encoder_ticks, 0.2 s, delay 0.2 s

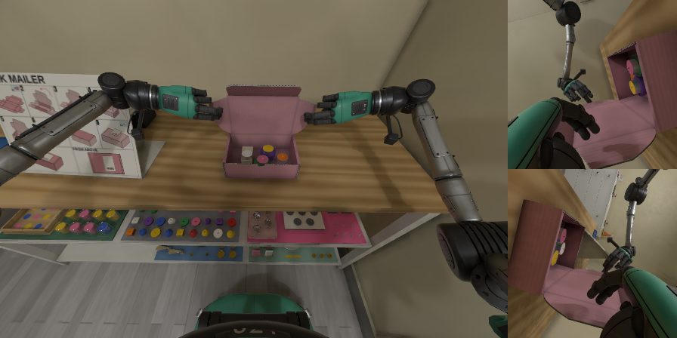R joints 46 35 -12 80 103 -80 -132, 612 -195 161, 74 52 -43, -55 83 5, 63, tips 15 8 124, 23 86 125, 6 86 126, -10 40 66, -21 39 60. L joints 68 52 -56 84 135 -56 -139, 610 131 177, 73 -55 -41, 58 81 -7, 48, tips 15 -16 124, 24 -78 126, 6 -79 126, -10 -40 66, -21 -39 60. Torso joints 241. Base. Head 0 41. Camera 138 1 441, 66 0 -75, 0 -100 0
2576,2445,1916,2960,3222,1134,547,63,15,8,124,23,86,125,6,86,126,-10,40,66,-21,39,60,2825,2639,1412,3006,3578,1414,466,48,15,-16,124,24,-78,126,6,-79,126,-10,-40,66,-21,-39,60,241,0,0,2048,2049,2517

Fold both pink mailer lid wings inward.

2601,2429,1906,2927,3227,1118,520,81,15,-1,124,23,95,125,6,95,126,-10,40,65,-21,39,59,2833,2599,1415,2946,3574,1376,424,80,15,1,124,24,-94,126,6,-95,126,-10,-40,65,-21,-39,60,241,0,0,2048,2047,2517
